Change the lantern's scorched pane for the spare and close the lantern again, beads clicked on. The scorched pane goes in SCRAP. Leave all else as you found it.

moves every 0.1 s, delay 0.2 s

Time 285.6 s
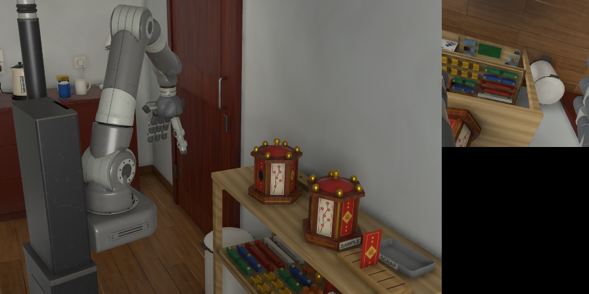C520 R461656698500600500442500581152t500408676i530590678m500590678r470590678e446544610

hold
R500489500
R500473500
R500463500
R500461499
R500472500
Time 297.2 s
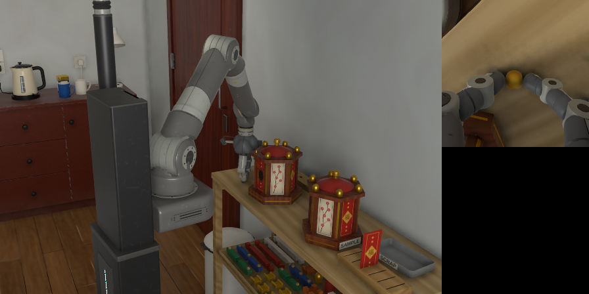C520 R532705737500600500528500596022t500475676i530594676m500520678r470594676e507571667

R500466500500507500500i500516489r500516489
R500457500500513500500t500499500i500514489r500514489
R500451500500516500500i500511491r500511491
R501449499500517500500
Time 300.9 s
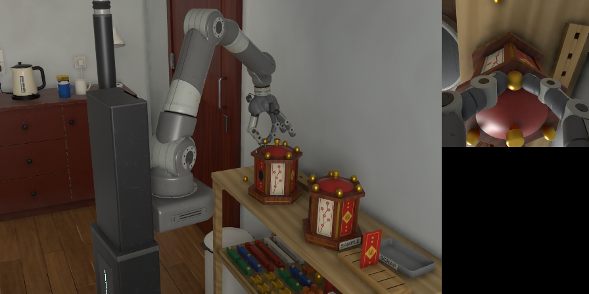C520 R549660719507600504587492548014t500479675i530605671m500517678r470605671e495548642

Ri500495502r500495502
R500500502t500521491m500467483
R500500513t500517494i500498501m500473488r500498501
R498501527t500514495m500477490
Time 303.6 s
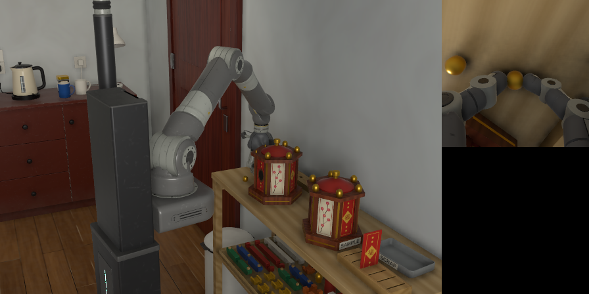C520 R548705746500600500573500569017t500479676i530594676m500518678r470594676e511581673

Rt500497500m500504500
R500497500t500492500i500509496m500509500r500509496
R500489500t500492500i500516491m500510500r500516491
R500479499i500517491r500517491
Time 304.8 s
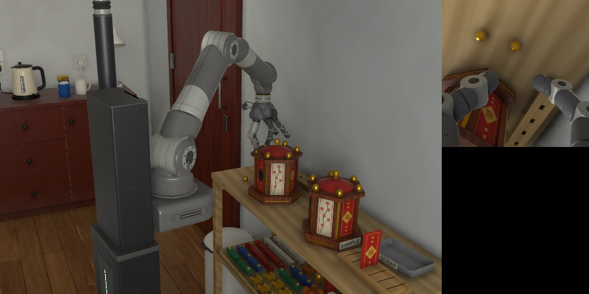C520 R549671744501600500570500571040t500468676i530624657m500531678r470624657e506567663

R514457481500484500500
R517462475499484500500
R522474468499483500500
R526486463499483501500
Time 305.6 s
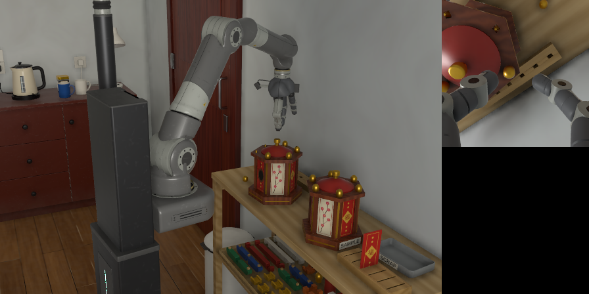C520 R563646723500600500531500595040t500467676i530625657m500531678r470625657e507554644

R523516466499485500500
R517517474500488500500
R509511486500493500500
R503503496
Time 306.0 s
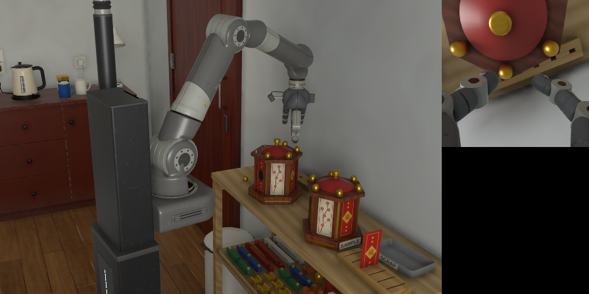C520 R576653704500600500505500600040t500467676i530625657m500531678r470625657e511552637

R500500500
hold
R500501499t500504500m500495500
R500510500t500505500m500494500
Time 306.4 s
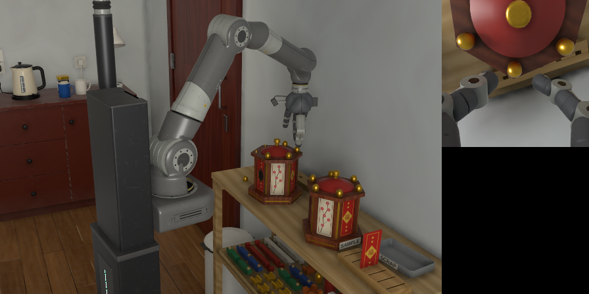C520 R577655702500600500501500600040t500467676i530625657m500531678r470625657e513552635

R500519500t500505500m500494500
R500518500t500505500m500494500
R501511499t500505500m500494500
R500505499t500505500m500494500
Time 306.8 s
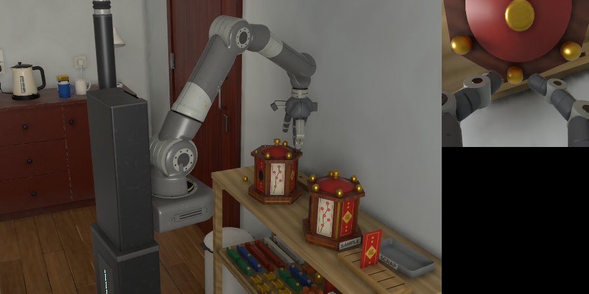C520 R577660702500600500501500600029t500472676i530625657m500525678r470625657e514553636

Rt500505500m500494500
R500501500t500505500m500494500
Rt500501500m500498499
Rt500508497i500498502m500485494r500498502
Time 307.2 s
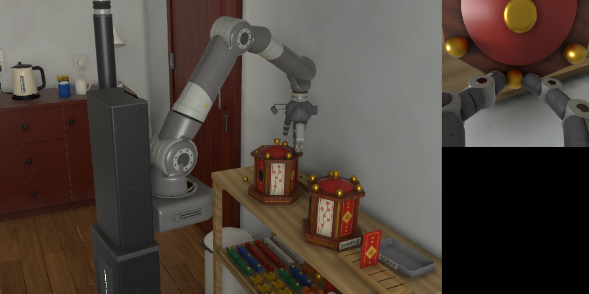C520 R577662702500600500501500600018t500477676i530625657m500519679r470625657e514554637

Rt500517492i500494505m500472486r500494505
Rt500524489i500493506m500463480r500493506
Ri500492506r500492506
R500498499503500500500i500492506r500492506
R500497498507500500500i500492506r500492506
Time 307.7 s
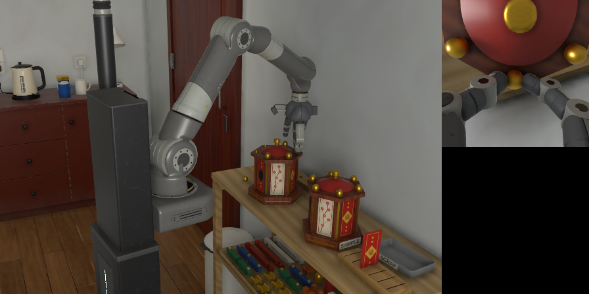C520 R577662702500600500501500600015t500479675i530620661m500517678r470620661e514554637

R500495498508500499500i500492505r500492505
R500495499507500499500i500492505r500492505
R499495501501500500500i500492505r500492505
R500494501496500501500i500492505r500492505
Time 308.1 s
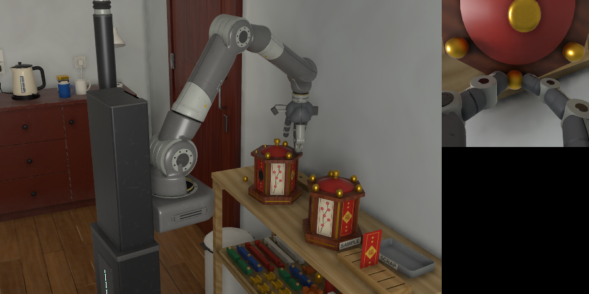C520 R577661702501600508501492600014t500479675i530610668m500517678r470610668e513552633

R501496501496500500500
R500499500498500500500
hold
hold
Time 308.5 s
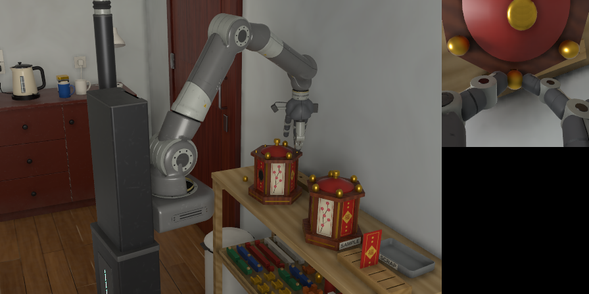C520 R577659702500600506501494600014t500479675i530601674m500517678r470601674e513552633

R495490513t500520491i500499500m500467483r500499500
R489481526499501500500t500516494m500473488
R483483538499502500500t500513495i500499500m500477490r500499500
R481492546499502500500t500511496i500497501m500480492r500497501
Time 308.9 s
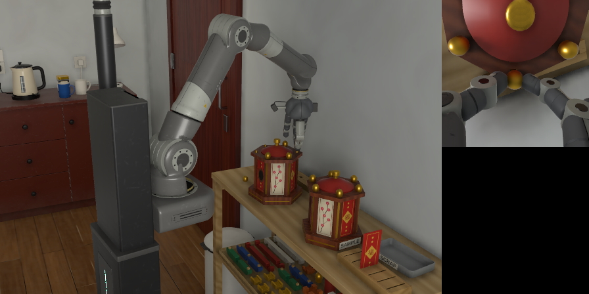C520 R577659702500600506501494600014t500479675i530600675m500517678r470600675e513552634

R480498549t500510497m500482493
R479503549499501500500t500509497i500497501m500483493r500497501
R480512546499502500500t500509497m500485494
R482522543500502500500t500508497
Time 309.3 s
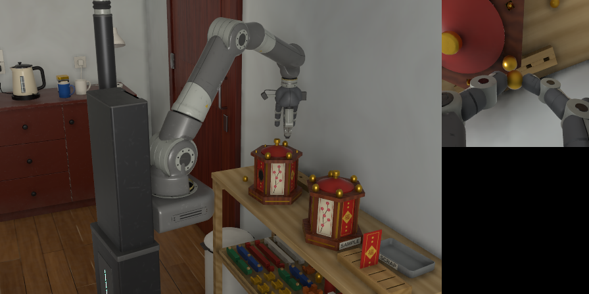C520 R570653720500600504504496600015t500479675i530597675m500517678r470597675e512556644

R485534536500502500500m500486495
R488542528
R491548520500501500500t500508498m500487495
R494551514499502500500t500507498
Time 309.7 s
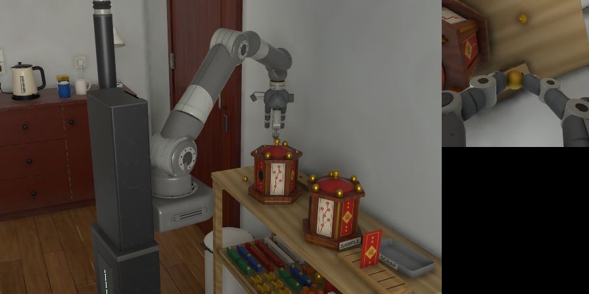C520 R560662742500600502507498600016t500478675i530595676m500517678r470595676e513566658

R496553509
R498553506500501499500
R500548503500502499500m500488495
R500542501
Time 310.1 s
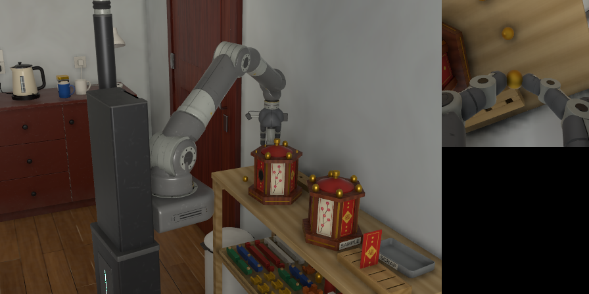C520 R557685749500600500509500600016t500478676i530595676m500517678r470595676e516578667

R501529499
R500517499
R500507499
R500503500
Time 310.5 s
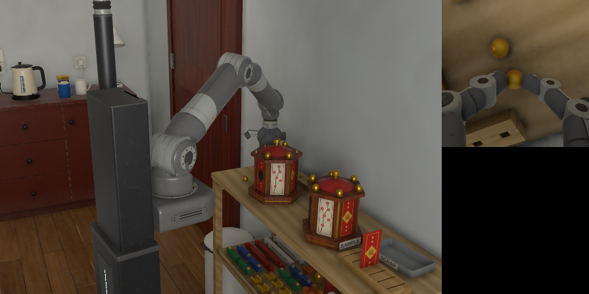C520 R557702750500600499511501599016t500478676i530595676m500517678r470595676e518586672

hold
hold
hold
hold
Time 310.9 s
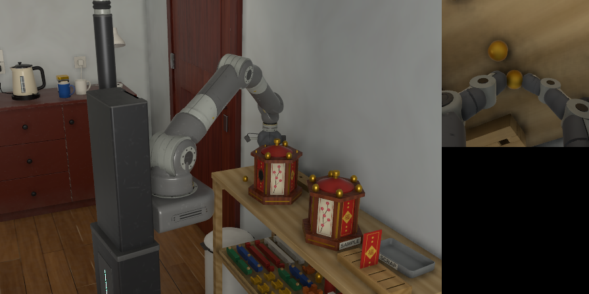C520 R557705750501600500511500599016t500478676i530595676m500517678r470595676e519587673

R500501499t500506498m500491497
Rt500502499m500497499
R500500500t500499500m500501500
Rt500498500m500502500
R500499500t500497500m500503500
R500497500t500495500m500504500
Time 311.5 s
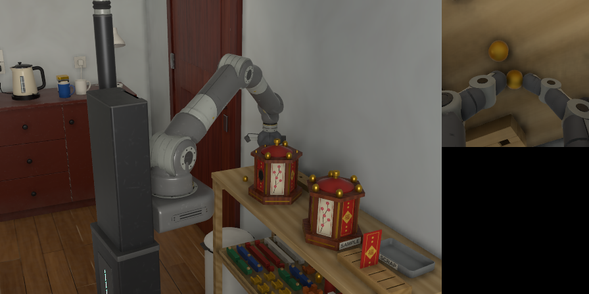C520 R557705750501600500511500599018t500477676i530595676m500519678r470595676e519587673

R500489500t500490500i500514492m500511500r500514492
R500479500500499500500t500493500i500520489r500520489
R500468500500492500500t500495500i500520488r500520488
R500461499500484501500i500517488r500517488
